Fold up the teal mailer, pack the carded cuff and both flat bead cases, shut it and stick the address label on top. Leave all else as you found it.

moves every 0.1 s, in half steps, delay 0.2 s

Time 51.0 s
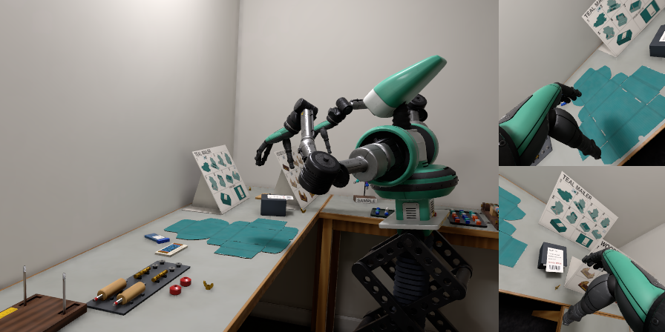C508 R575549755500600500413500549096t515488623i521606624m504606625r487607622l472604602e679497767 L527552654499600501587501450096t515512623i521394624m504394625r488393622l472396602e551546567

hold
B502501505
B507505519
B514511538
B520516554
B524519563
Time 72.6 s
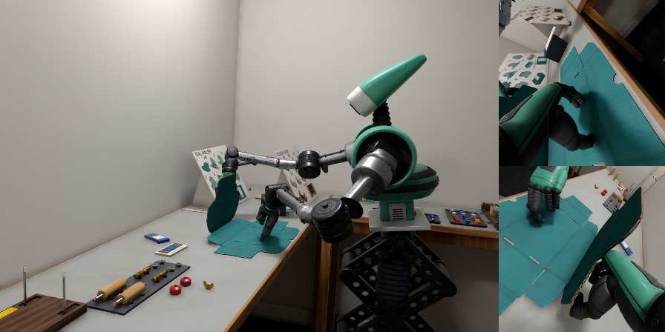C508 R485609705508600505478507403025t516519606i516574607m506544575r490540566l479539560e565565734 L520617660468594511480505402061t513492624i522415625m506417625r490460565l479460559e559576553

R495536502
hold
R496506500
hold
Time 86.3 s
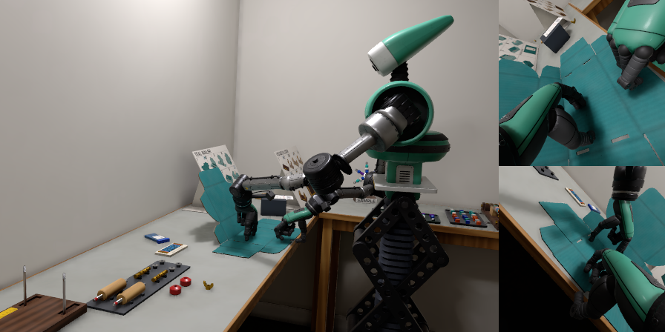C508 R541622650486599500401486500025t516519606i516574608m506544575r490540566l479539560e632576711 L506617659500600502475501403051t516487624i523421625m506421625r490460566l478461559e555549581

Lm500497501
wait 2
R495504502
R495508502
R495512502
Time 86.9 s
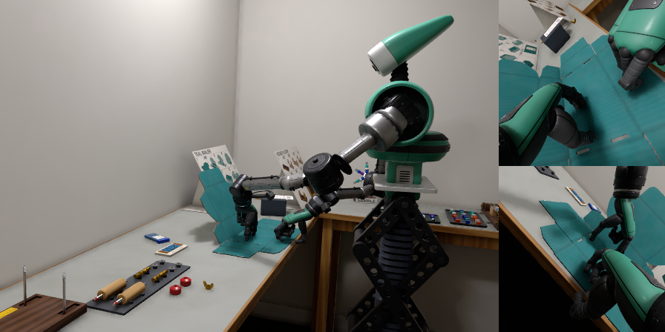C508 R541623650486599500401486500025t516519606i516574608m506544575r490540566l479539560e632576711 L506617659500600502475501403050t516486625i523421625m506420625r490460566l478461559e555549581

R496512500
R497512501 Lt494493499m500498501
hold
hold
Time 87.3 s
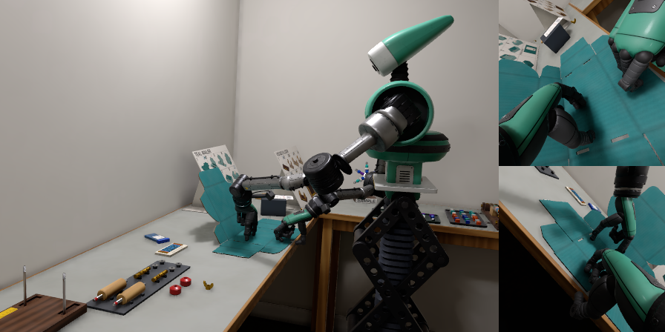C508 R541624650485599500401485500025t516519606i516574607m506544575r490540566l479539560e632576711 L506617659500600502475501403050t516486625i523421625m506420625r490460566l478461559e555549581

R497508501 Li501495500m501498501
hold
Ri500501502 Lt494493499
hold
Lm500499501
hold
R492510503 Li500495501
R487510505 Lt493492499
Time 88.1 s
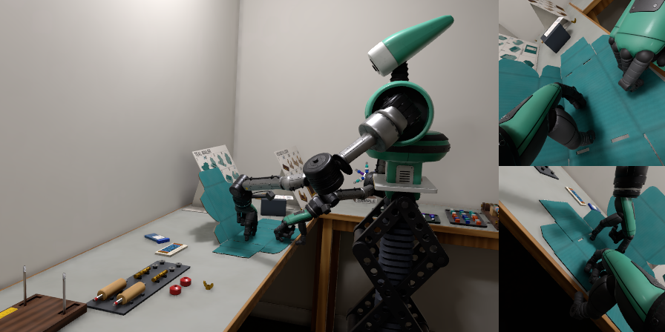C508 R541624650485599500401485500025t516519606i516574607m506544575r490540566l479539560e633576711 L506617659500600502475502403051t516486624i524421625m507420625r490460566l478461559e555549581

R480508506i499501502
R476508509t500501500i499503503
hold
R481510509
